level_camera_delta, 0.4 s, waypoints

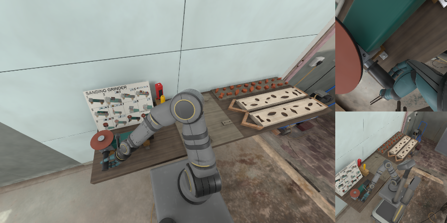R -314 606 169, -93 24 -27, 23 97 7, 40, tips 13 13 104, 18 65 105, 3 65 105. Base. Camera 675, 0 76 65, 100 0 0

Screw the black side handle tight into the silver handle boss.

R546481514499500503520t500490500i500510500m500510500 B500500500
